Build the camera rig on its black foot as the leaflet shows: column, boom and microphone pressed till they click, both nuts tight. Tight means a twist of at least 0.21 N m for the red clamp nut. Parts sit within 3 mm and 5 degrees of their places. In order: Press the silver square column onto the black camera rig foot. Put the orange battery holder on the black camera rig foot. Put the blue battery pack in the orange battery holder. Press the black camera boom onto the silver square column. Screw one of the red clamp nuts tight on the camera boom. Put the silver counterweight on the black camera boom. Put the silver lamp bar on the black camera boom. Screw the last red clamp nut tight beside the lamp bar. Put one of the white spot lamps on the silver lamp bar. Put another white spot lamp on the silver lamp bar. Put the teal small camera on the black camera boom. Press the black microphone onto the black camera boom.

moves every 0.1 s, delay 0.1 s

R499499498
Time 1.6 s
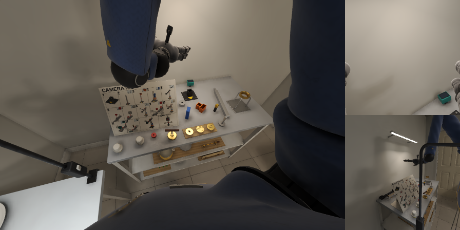C552 R494552401512514598592536483152t500408677i515590678m485590678e502435312

B500496500
R499498499 B500487500
B501476500
B501465499
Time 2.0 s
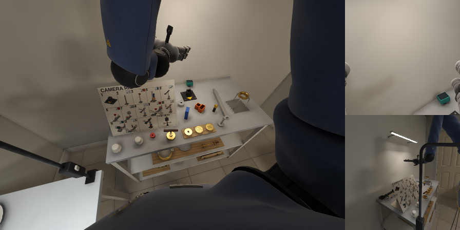C552 R495552401513514598592535483152t500408677i515590678m485590678e504435313

B501455499
B502449500
B502446500
B502446499
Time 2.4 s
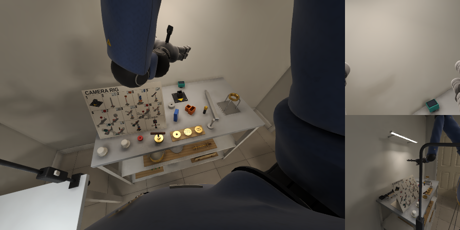C552 R494552401513514598592536483152t500408677i515590678m485590678e502435312

B502449499
B501456499
B501465499
B501476499
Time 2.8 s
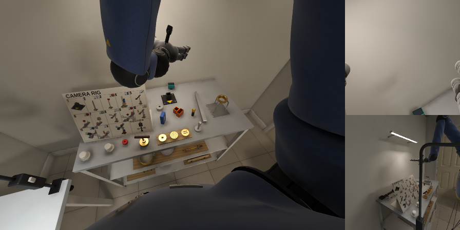C552 R493552401512514598592536483152t500408677i515590678m485590678e499435311

B500488500
R497499498
hold
hold
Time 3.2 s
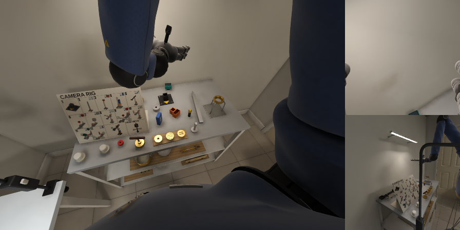C552 R493552400512514598592535483152t500408677i515590678m485590678e502435312

hold
hold
hold
hold
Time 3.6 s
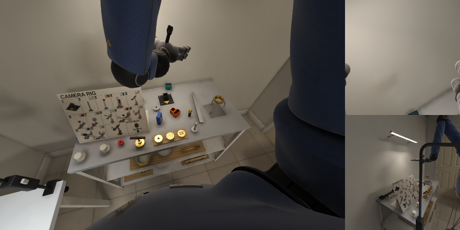C552 R494552401512514598592536483152t500408677i515590678m485590678e502435312

R501503501497499500500t500502500i500498500m500498500e510498503
R504509504494498501500t500511500i500489500m500489500e522494506
R508515506491496502500t500512500i500488500m500488500e543493516
R509519507488495503500t500510499i500490499m500490499
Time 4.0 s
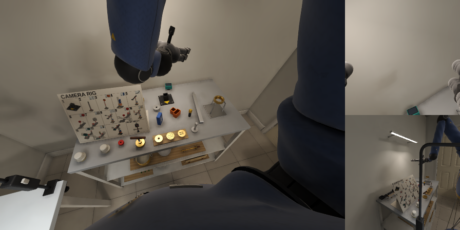C552 R496557403509522597592535483140t500418677i515580679m485580679e511433315

R510521507487495503500t500508499i500490499m500490499
R510522505487495502500t500506500i500489500m500489500
R510522503487494502500t500506500i500488500m500488500
R509521502486494502500t500507500i500488500m500488500
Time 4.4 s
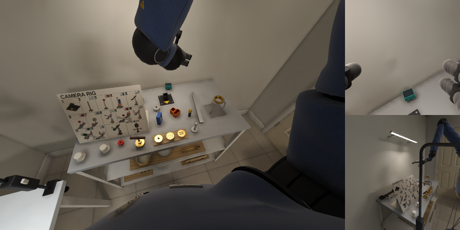C552 R501568406501542591592535483114t500428677i515565678m485565678e542433327

R510522501486494502500t500507500i500488500m500488500
R511522501486494501500t500508500i500488500m500488500e586520519
R512524500485494501500t500508500i500488500m500488500e584524516
R513525499484493501500t500509500i500488500m500488500e584529514
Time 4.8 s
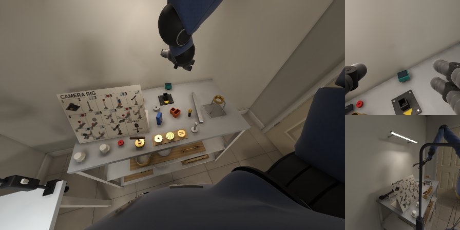C552 R505578406494557582593533483093t500437677i515552678m485552678e574440334

R515527498483493501500t500509500i500488500m500488500e582534511
R517528498482493501500t500510500i500488500m500488500e579538508
R518529498482492500500t500509500i500495500m500495500e571538505
R519529498481492500500t500511500i500495500m500495500e564541506
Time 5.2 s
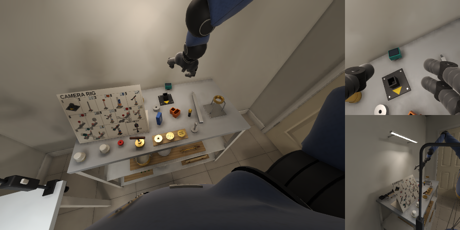C552 R513593406485578561595529486067t500450677i515539678m485539678e604454338

R519529499481492499500t500512500e562551511
R520529500481492498500t500507500i500499500m500499500e557559515
R520530500481493498500t500506499i500493499m500493499e546560516
R520530501482493497500t500504500i500499500m500499500e534556516
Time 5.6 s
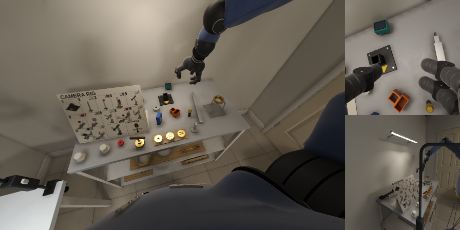C552 R521605405482591538596524489054t500459677i515536678m485536678e626476343

R518530501482493496500t500506499i500496499m500496499e523552518
R517530500482493496500t500502500i500502500m500502500e513548520
R517531500482493495500e504544522
R517532500482493495500e498542523
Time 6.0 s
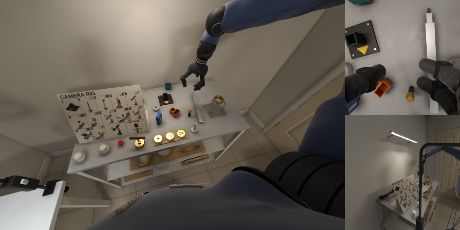C552 R529619405485598511599515494049t500463676i515534678m485534678e632496351

R516533500483493494500e491541525
R516532499483493493500e483536527
R515532498483493493500
R513530498485493493500
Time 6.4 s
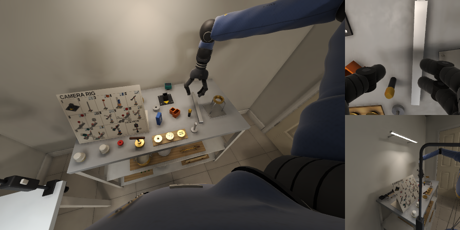C552 R537634405494598483600506502050t500463676i515535678m485535678e626511362

R510524499488494494500
R508516499491496495500
R504508499
R501502498
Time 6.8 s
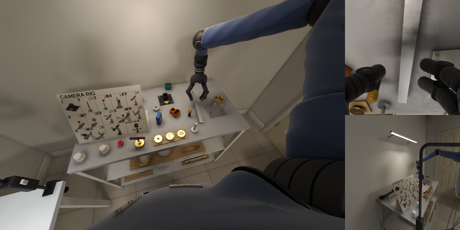C552 R541643404502595470600501508050t500463676i515535678m485535678e617514368

R501499498500500499500
hold
hold
hold
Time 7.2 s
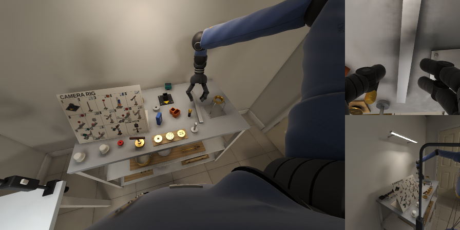C552 R541643404502595469600500508050t500463676i515535678m485535678e616514369

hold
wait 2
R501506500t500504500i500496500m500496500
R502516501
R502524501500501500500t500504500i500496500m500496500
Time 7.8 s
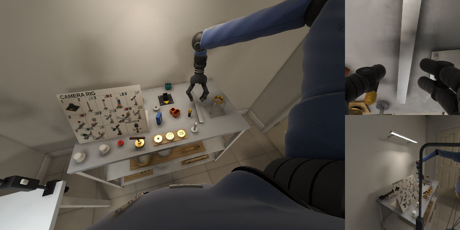C552 R542645405502595469600500508046t500465676i515534678m485534678e616516370

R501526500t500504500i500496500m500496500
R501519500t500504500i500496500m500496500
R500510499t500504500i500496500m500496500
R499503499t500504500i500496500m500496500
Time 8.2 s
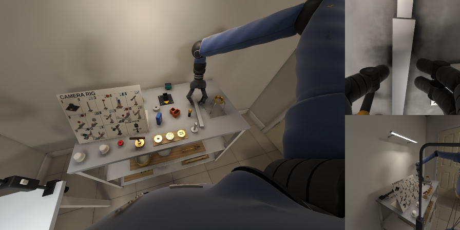C552 R542655405502595469600500507036t500470676i515529678m485529678e615521371

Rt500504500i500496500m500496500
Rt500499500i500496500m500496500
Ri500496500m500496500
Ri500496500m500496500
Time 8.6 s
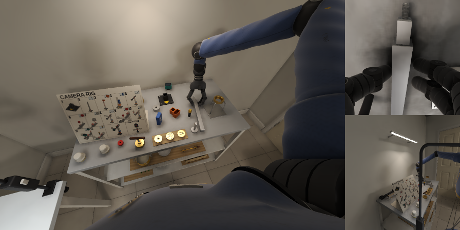C552 R542656405502595469600500507030t500472676i515524678m485524678e615521371

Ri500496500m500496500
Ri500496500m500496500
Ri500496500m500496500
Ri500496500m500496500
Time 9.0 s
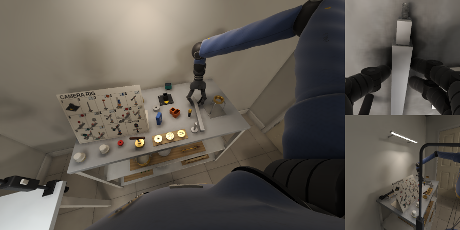C552 R542656405502595469600500507026t500470676i515519678m485519678e615521371

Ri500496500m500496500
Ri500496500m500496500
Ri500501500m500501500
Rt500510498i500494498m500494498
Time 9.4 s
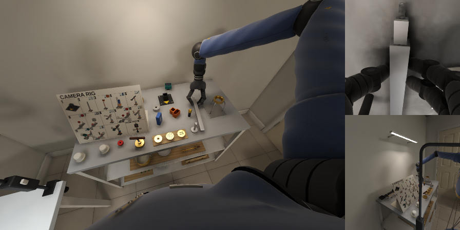C552 R542655405502595469600500507024t500470676i515516678m485516678e615521371

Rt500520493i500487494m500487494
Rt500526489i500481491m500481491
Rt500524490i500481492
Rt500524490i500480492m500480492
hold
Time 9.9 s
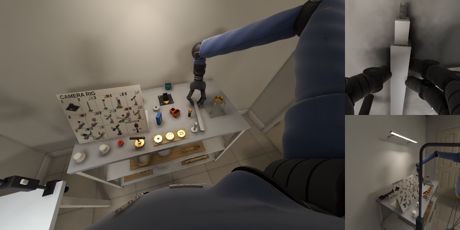C552 R542656405502595469600500507019t500474675i515515677m485515677e615521371

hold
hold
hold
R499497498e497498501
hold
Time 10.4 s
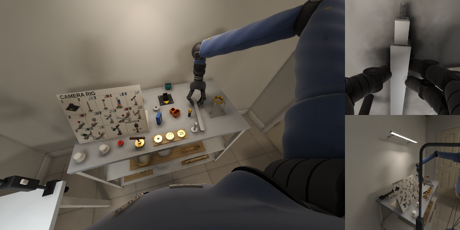C552 R542655405502595469600500507019t500474675i515515677m485515677e615521371

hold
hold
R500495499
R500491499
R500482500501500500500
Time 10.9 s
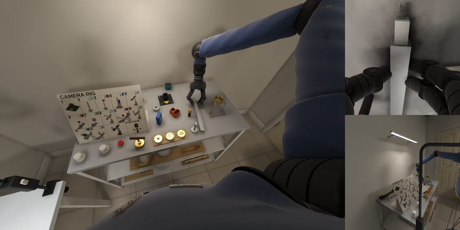C552 R542654405502595469600500507019t500474675i515515677m485515677e615519370

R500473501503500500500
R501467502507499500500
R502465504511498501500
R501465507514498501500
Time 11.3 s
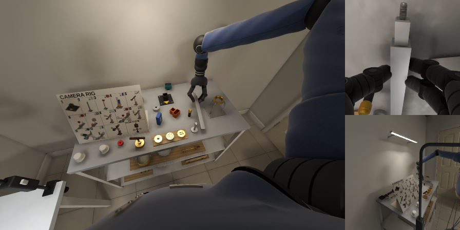C552 R543643406502597478600500508019t500474675i515515677m485515678e622512365

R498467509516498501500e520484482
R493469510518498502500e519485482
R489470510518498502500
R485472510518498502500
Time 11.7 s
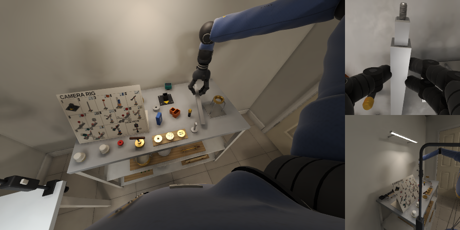C552 R542630411500600503599500511019t500474675i515515677m485515678e630505357

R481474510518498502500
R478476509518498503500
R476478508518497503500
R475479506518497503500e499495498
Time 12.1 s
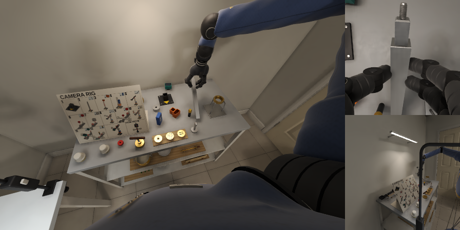C552 R533619417496595530599500514019t500474675i515515677m485515678e631502355

R473480505518498503500e496495501
R472481504518498503500e495497503
R472483503518498503500e492500506
R471484501519498504500e490501507
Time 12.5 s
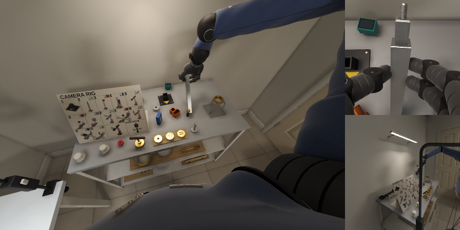C552 R522611421491583555598500517019t500474675i515515677m485515678e627499357

R470484499519497504500e487501509
R471484497518497504500
R470484495518498504500
R471486492519498504500
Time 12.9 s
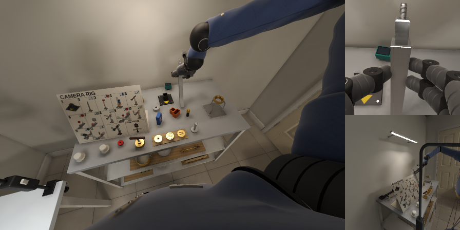C552 R509604421484564575598500521019t500474675i515515677m485515678e618498362

R470488490519498504500
R473494488518498504500
R475499487516498503500
R481503489512499503500
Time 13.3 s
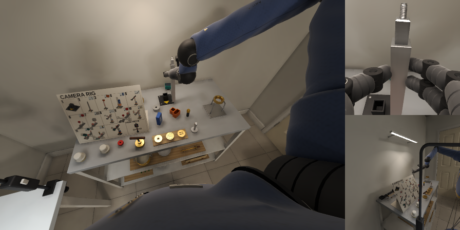C552 R498600418478541588597500524019t500474675i515515677m485515678e599499371

R487503492509499502500e444501517
R494502495e462499509
Rt500524491m500479491
hold
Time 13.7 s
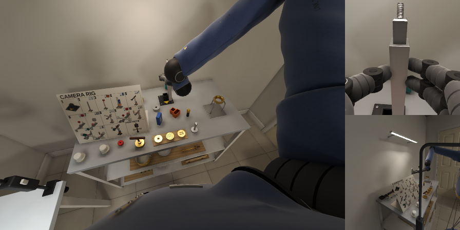C552 R493601415476532592597499526019t500474675i515514677m485515678e583497376

hold
R499495498
R499490497
R500483496
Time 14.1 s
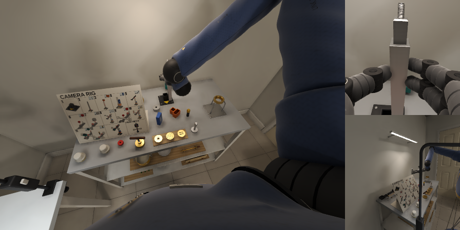C552 R494600416476532592597499525019t500473676i515514677m485515678e585496375

R499477496501500501500
R499473497501501502500
R498473498e515486489
R496478498500500502500e511486489
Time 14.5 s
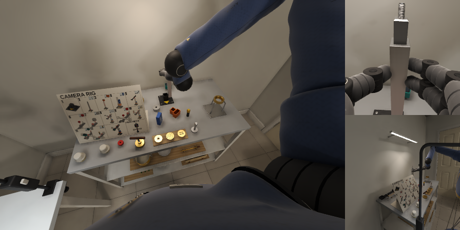C552 R494590416477531592597501524019t500473676i515514677m485515678e588489371

R496484498501500502500e506486491
Re504495496
R499497497
hold
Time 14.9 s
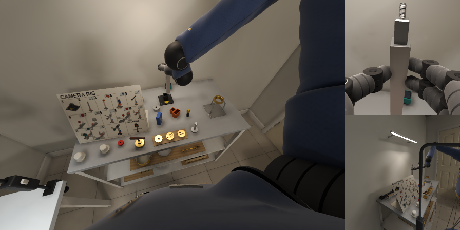C552 R493585416476529593597502524019t500473676i515515677m485514678e588485369

hold
hold
hold
R497499497
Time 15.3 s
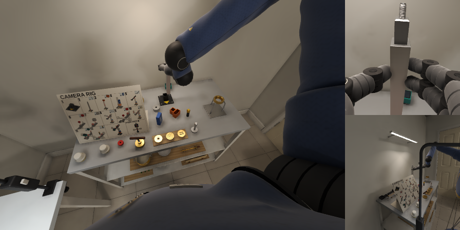C552 R493585416476530592597502524019t500473676i515514677m485514678e588485368

R497499496
hold
hold
hold
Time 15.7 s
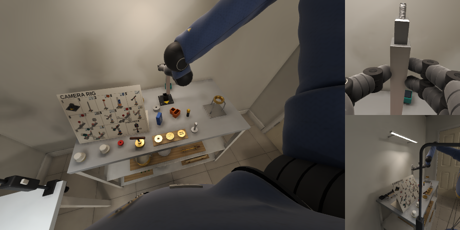C552 R493585416476530592597502525019t500473676i515514677m485514678e587484369

R493500499500500499500
R487502500500500498500
R482505501500500498500e473493502
R481507502500500498500e467486499
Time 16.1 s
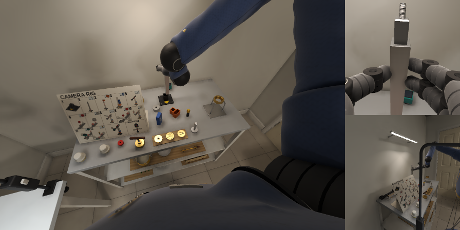C552 R488587417476530592597500525019t500473676i515515677m485514678e579482369

R487506500e478493500
R495506498
R500506498
R500504498
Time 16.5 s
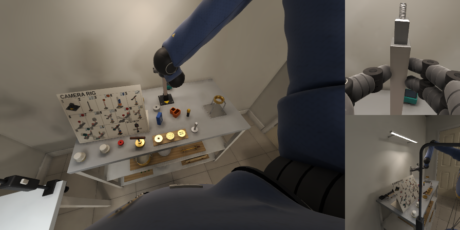C552 R486590417477531592597499525019t500473676i515514677m485514678e571481370

hold
R498498497500500499500
hold
hold
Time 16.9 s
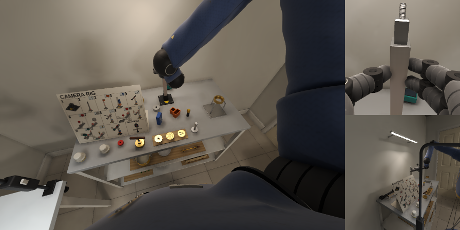C552 R486590417477531592597499525019t500473676i515514677m485514678e570481370

R499499498
hold
R499499498
R499499498
hold
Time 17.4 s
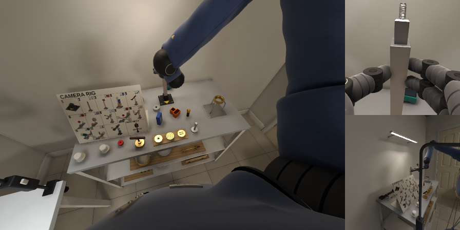C552 R486591417477531592597499525019t500473676i515515677m485514678e571481370

hold
R499502498t500525490i500481492m500481492
R499509498
R499515498
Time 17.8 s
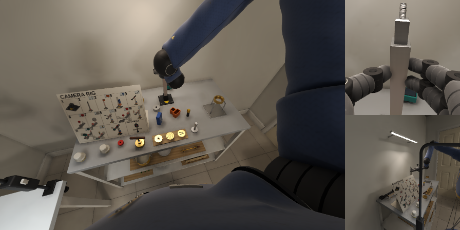C552 R486593418477531592597499525019t500473676i515515678m485514678e570483371

R499518498
R499516497
R499509497
R499504497
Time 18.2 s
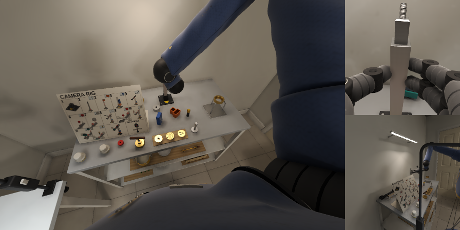C552 R486600418477531592597499525019t500473676i515515678m485514678e566488374

R499500497
hold
hold
R499499497
R499502497
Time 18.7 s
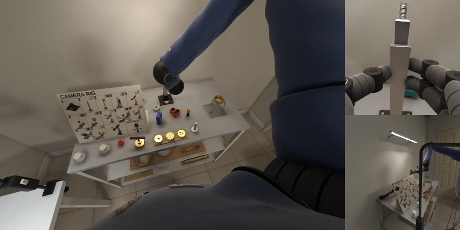C552 R486600418477531592597499525019t500473676i515515678m485514678e565488375

R499504497
R498504498
R498504498
R499505497
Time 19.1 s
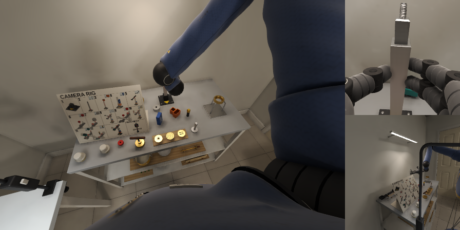C552 R486602418477531592597499525019t500473676i515515678m485514678e564490375

R499507497
R499509497
R498499498500500500500
R498498498
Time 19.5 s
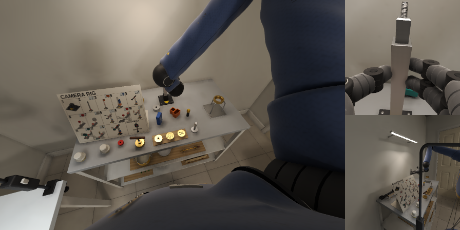C552 R486602418477530592597499525019t500474676i515515678m485515678e563490376

hold
hold
hold
hold
R498497497
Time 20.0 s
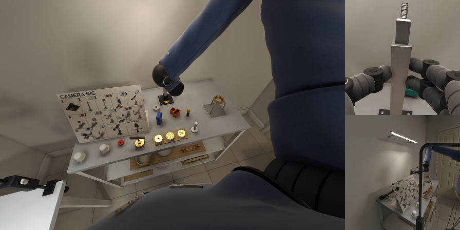C552 R486602418477531592597499524019t500474676i515515678m485515678e563490376

R498495497
R498495498500500500500
hold
R498495497
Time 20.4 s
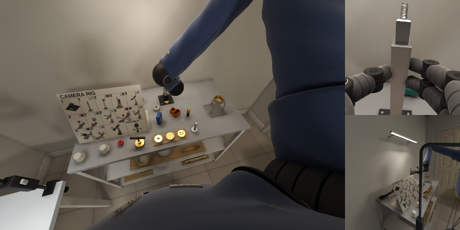C552 R486602417477531592597499524019t500474676i515515678m485515678e564489375

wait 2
R498497497t500519493i500485494m500485494
Rt500506498i500495498m500495498
R498498498t500499500i500501500m500501500
R498498498t500498500i500502500m500502500
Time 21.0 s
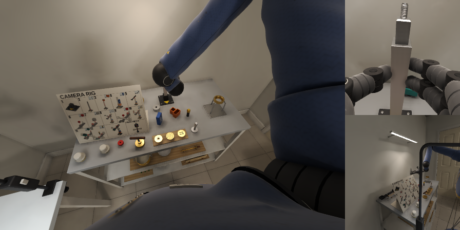C552 R486602418477531592597499524021t500473676i515517678m485516678e564490375

Rt500497500i500503500m500503500
Rt500496500i500503500m500504500
Rt500493501i500513500m500513500
Rt500496501i500511500m500511500
